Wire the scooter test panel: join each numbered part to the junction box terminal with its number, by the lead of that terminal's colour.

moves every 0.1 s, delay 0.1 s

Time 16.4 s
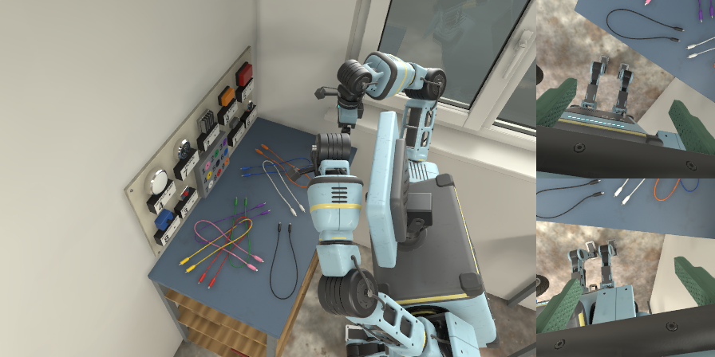C551 R556707461501600500509500600110e621680493 L536706396500600501509499600110e542688328

hold
B502502495
B508507482
B516512465
B524517449
B529521439
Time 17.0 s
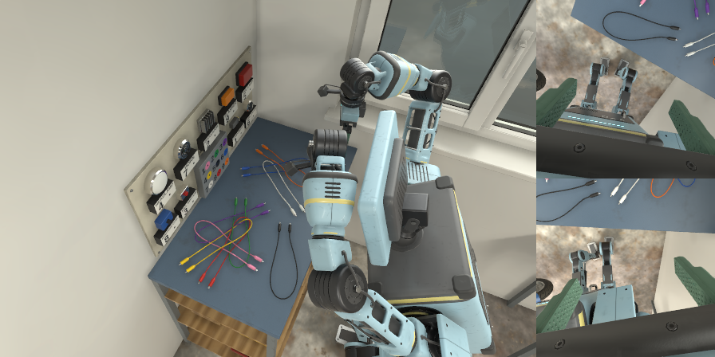C551 R558707463500600500518500598110e626680488 L532706400500600501518499598110e531688332

B531523434
B529522437
B526520443
B521515454
B514510470
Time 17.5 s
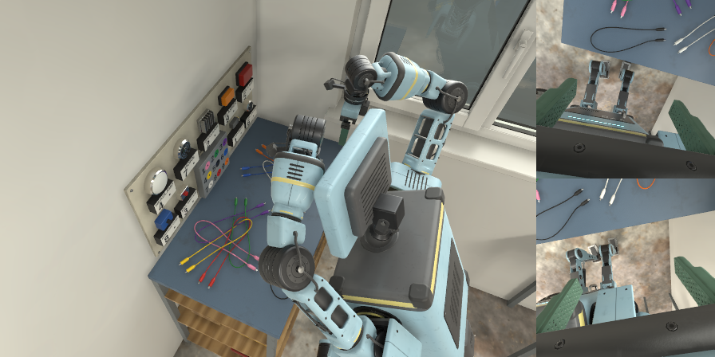C551 R562707467501600500539500592110e634680477 L522706411500600501539499592110e507688345

B505504488
hold
hold
L493503489501499501460 B501501499
L482508477501499503460
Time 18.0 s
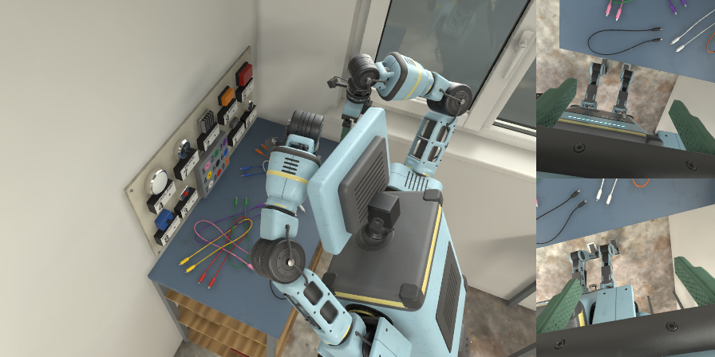C551 R564707468500600500541500591110e634680475 L521707411499600501541499591102e503689345

L471511464502498504460
L468512456502498505460
L467514452502497506460e477512446
L465515450502497506469e481513444
L463515450502497506500e485517445
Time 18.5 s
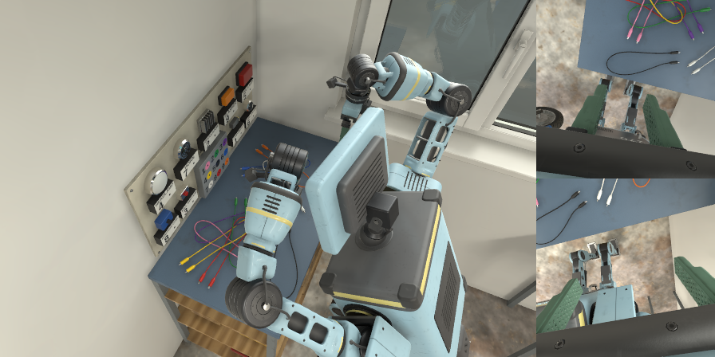C551 R563707467500600500542500591110e634680475 L504714388490599505537499593030e490695319

L462515450502497506500e488520446
L464515450502498506500e492523447
L465514450502498506500e496524448
L464515450501497506500e500526449
L464515450501497507500e505526451
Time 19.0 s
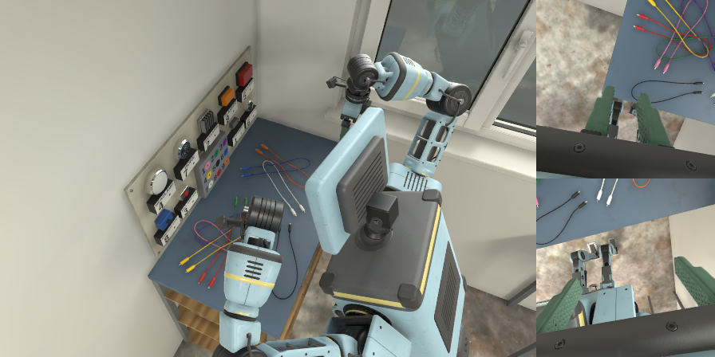C551 R563707467500600500542500591110e634680475 L483722361478597509532499595028e487707290

L464516450501497507500e508528452
L464515450502497506500e512528455
L463514450502497506500e515528457
L464515451501497507500e517528461
L467514455501497506500e518525466
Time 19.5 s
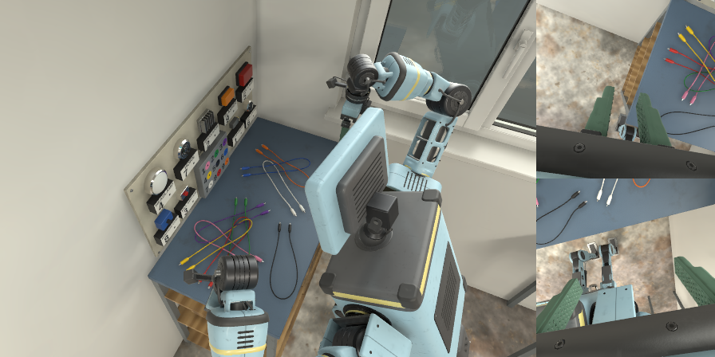C551 R563707467500600500542500591110e634680475 L463730334465593510527500596028e494723265

L471513460501498505500e518519473
L478509469501498504500e515514480
L484506477500498504500
L491503488
hold
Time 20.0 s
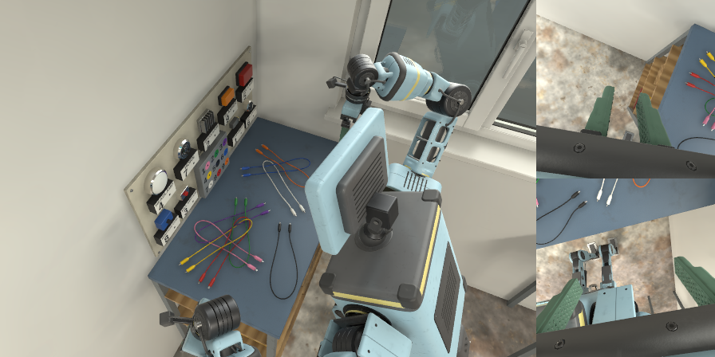C551 R563707467501600500542500591110e634680475 L452735318459590510524500597028e501730256

hold
hold
hold
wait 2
R499501499498502501500
R498501498496504503500
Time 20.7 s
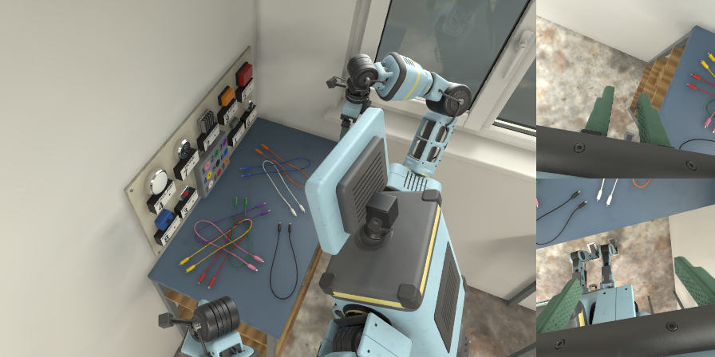C551 R563707467500600499542500591110e634680475 L452735318459590510524500597028e501730256

R497501498495506505500
R497501497493507506500e509504502
R495501495491509507500
R494501494489512508500
R492500494486514509500e513510505
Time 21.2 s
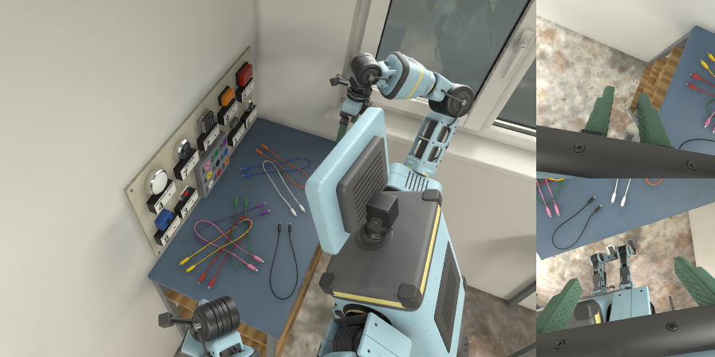C551 R560708465489599487553517583110e639683477 L453735318459590510524500597028e501730256

R491498493484515510500e514511504 L500500500
R490495492482517510500e515513505
R490492492478518510500e515515507
R488489493475520510500e516517508
R487486494472521509500e516519509
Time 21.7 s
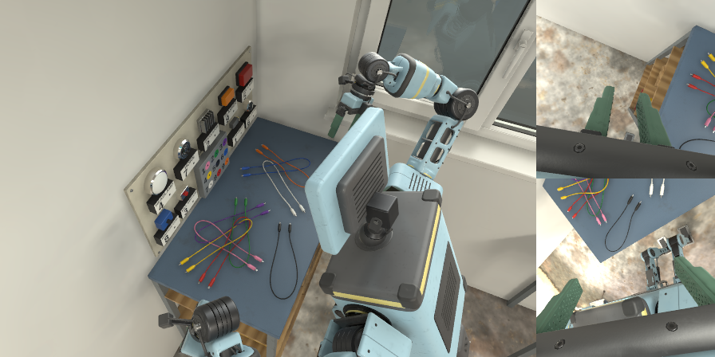C551 R555705461464585462569552550110e647690481 L452735318459590510524500597028e501730256

R487481496468521508500e515521509
R487477498464521507500e515523510
R488473502461521506500e514525511
R488470507457520504500e513526511
R489469512453519502500e511528512
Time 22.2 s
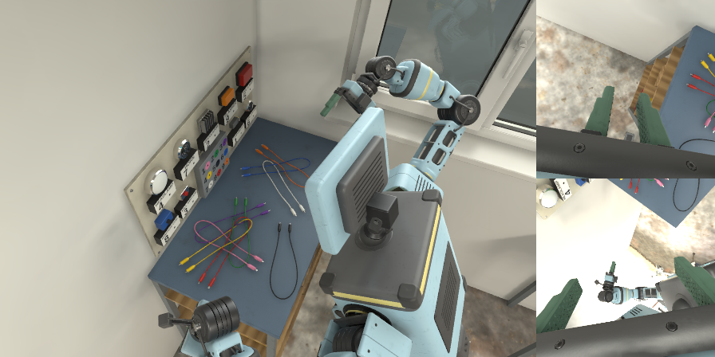C551 R548693460434545439568570478110e654703486 L452735318459590510524500597028e501730256

R490468517450516500500e509529513
R491469523447513498500e506529513
R490472530445511496500e503530514
R490477535442508494500e500531515
R489484538441505493500e498530514
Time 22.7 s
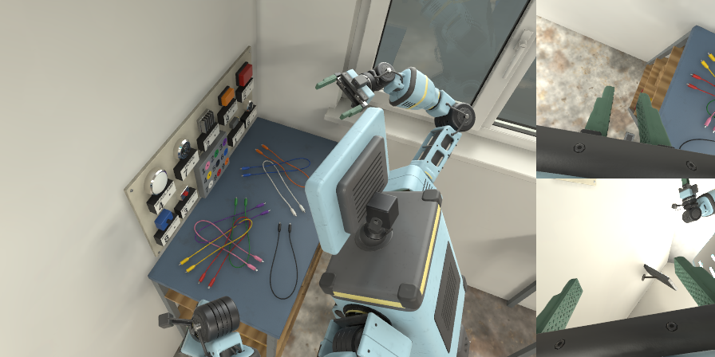C551 R543677473418487445554509417110e657719493 L452735318459590510524500597028e501730256

R486493541440502491500e494528514
R482502541439499490500e491528515
R479511539438496488500e489527515
R475522534439494487500
R472531527440494485500
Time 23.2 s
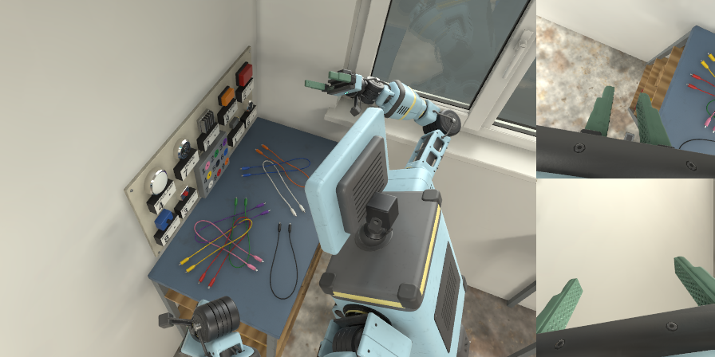C551 R533678494411459480545419463110e652733501 L452735318459590510524500597028e501730256

R468541519441493483500
R468548509443493482500
R467554499445494480500
R469557490448495478500
R469558483451496476500
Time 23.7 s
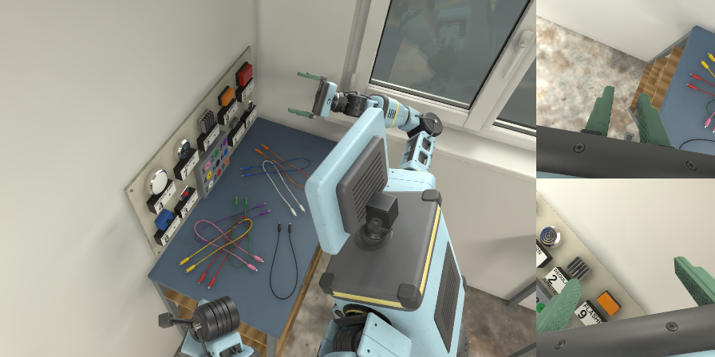C551 R516703499401485503513423563110e640741508 L452735318459590510524500597028e501730256

R468554478455497475500e462506513 Le501500500
R469549473460497474500e457499512 Le501500499
R473545466466498472500e455493509 Le501501499
R480544461472499471500e456490506 Le500501500
R488539460477500470500e458485503 Le500500500
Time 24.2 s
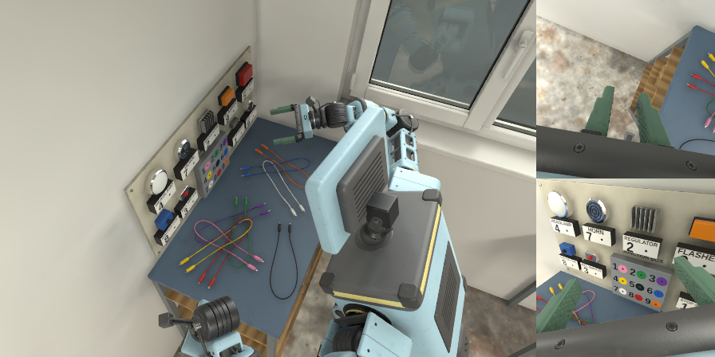C551 R501730484406533492488489599110e618741513 L452735318459590510524500597028e501730256

R495535461482501470500e460482500
R502532463486503470500e464480498
R508529467491504471500e467476495
R512525476496504473500e472478494
R514520484501503476500e475480493
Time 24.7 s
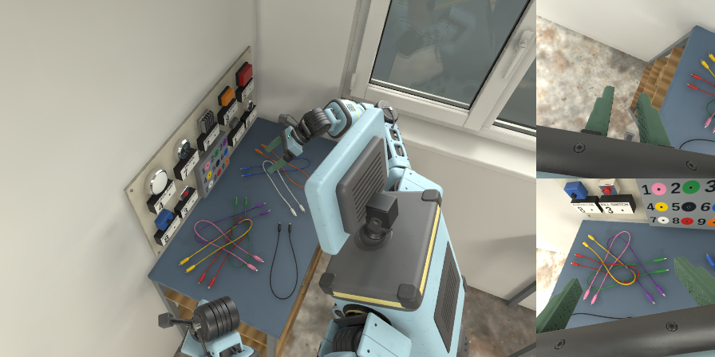C551 R502748465435574482497521598110e599730512 L452735318458590510524500597028e501730256

R515518492504502479500e479484493
R514514497506501482500
R513511500507500485500
R512508500507500487500
R511506501506500488500
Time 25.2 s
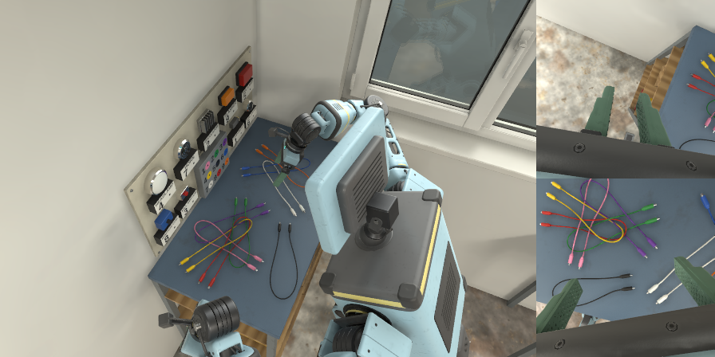C551 R509756462465593492506511599110e590723509 L452735318459590510524501597028e501730256

R510505501505500489500
R509503501504500492500
R507502501503500494500
R505501501503500495500
R503501501502500497500
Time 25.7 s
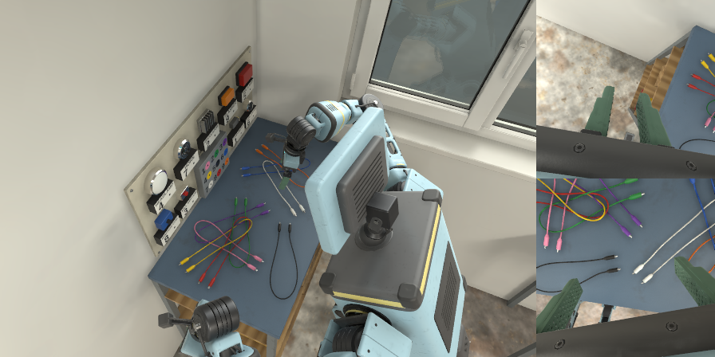C551 R514758463481598500507502600110e585721507 L453735318459590510524500597028e501730256

hold
R501500500500500499500
hold
hold
hold
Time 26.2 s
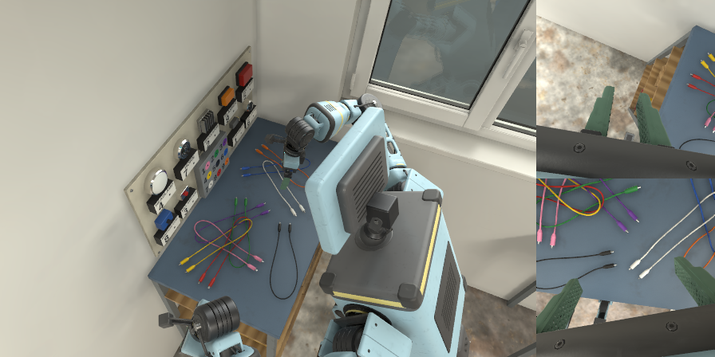C551 R515758463483599501507500600110e585720507 L452735318459590510524500597028e501730256

R499506500e494517502 L500505501e493513504
R499514500e485542505 L499514501500500499500e486530509
R499523500e481557505 L498523500e485539510
R499524501e482557503 L499524500e491534505
R501521500e483553500 L501521500e495526503
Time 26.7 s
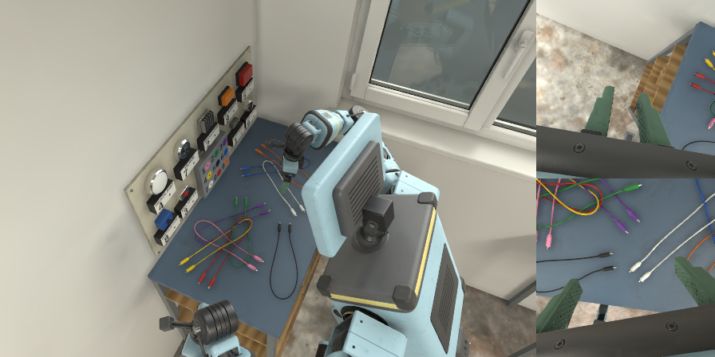C551 R514767463483599501507500600110e578742508 L452744319460591510524500597028e496744259

R502514500e483543498 L502514500e497518501
R501507500e486531497 L501506500500501501500e498510500
Re491516497 Le500503499
hold
hold
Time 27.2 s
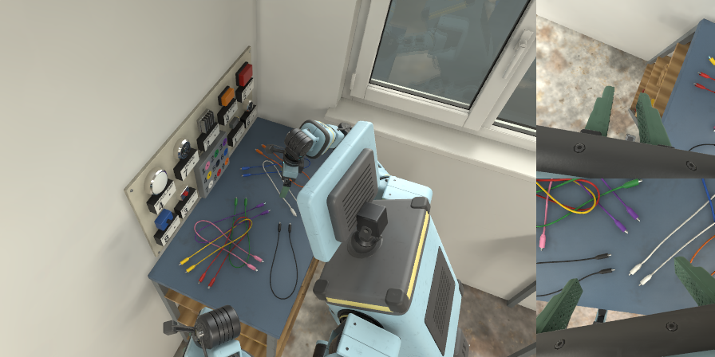C551 R515770463483598501507500600110e573756507 L452747319459590510525500597028e495749259

hold
R493505490500501499460e494493497
R485510479500501499460e487485493
R478515468500501498460e479481488
R473519461500502498460e473476483
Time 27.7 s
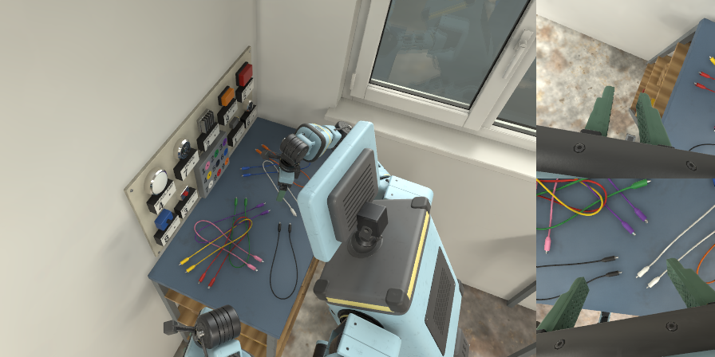C551 R509774455485599501508500600079e567750504 L452747319459591510525500597028e495749259

R470521457499503498460e467480477
R469522456499503498463e461493471
R469522455499502498500
R470523455500502498486
R469524455500503498500
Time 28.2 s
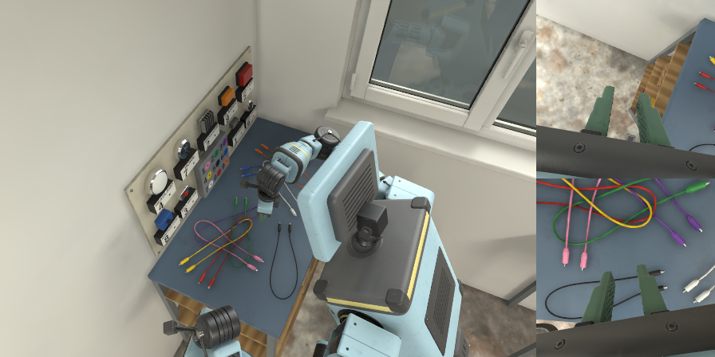C551 R493786431489599502513500599022e547747488 L452747319459591510525500597028e495749259

R469525455499503497500
R470525457499503497500e470509458
R470526457499503497500e472509454 L500500500
R473527461499503497500e478511458
R478527468499503497500
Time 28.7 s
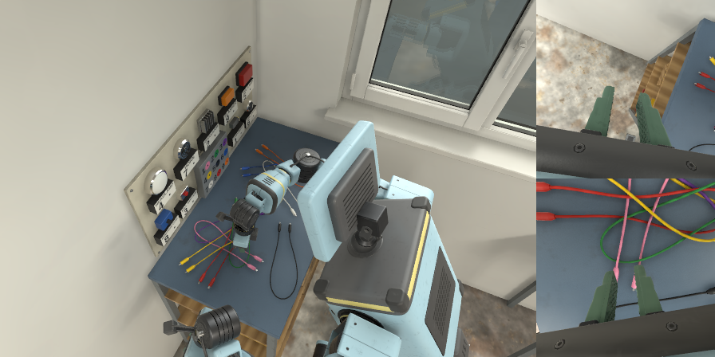C551 R477799408496600501519500598022e531752464 L452747318459590510525500597028e495749259

R486526480499503497500
R493521491499503498500
R498513498499502499500
hold
hold
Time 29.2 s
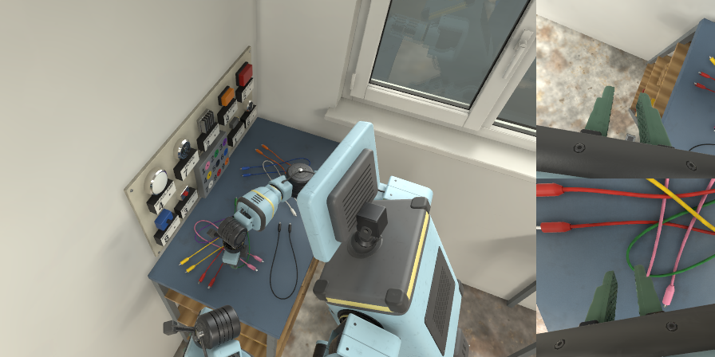C551 R473809402500600500523500597022e528758457 L452747319459590510525500597028e495749259

hold
R501506501
R501513502
R501518502
R500519502
R500515501
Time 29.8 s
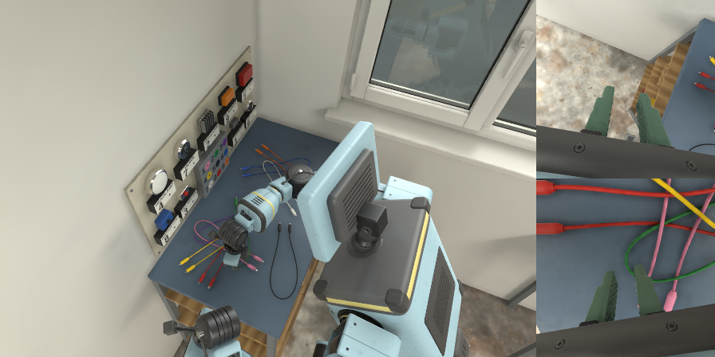C551 R474814403500600500523500597022e528762458 L452747319459591510525500597028e495749259

R500510501
hold
R500501500
R500500500500500500478
hold
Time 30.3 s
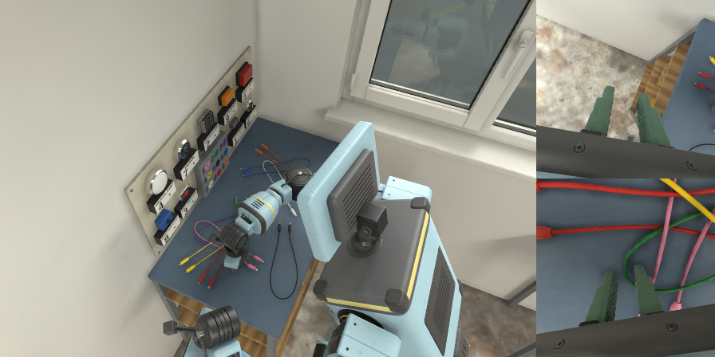C551 R474818403500600500523500597022e528763458 L452747318459591510525500597028e495749259

hold
hold
hold
hold
hold
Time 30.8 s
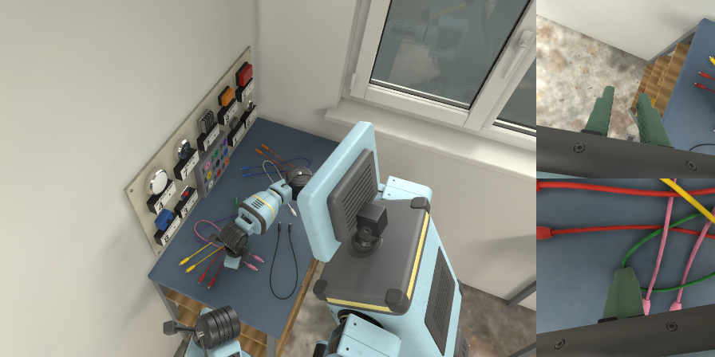C551 R474818403500600500523500597000e528763458 L452747318459591510525500597028e495749259

hold
R500500499500500500524
hold
R500500500
hold
hold
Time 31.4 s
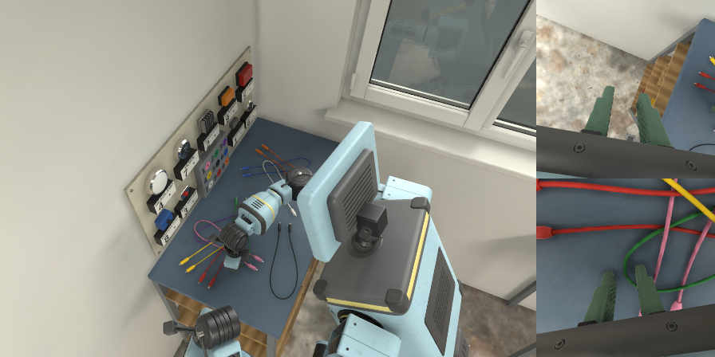C551 R474818403500600500523500597024e528763458 L452747319459591510525500597028e495749259

hold
R500494500
R500485500
R500479500500500500497e499486499
R500478500500500500497e500485500
R500484500
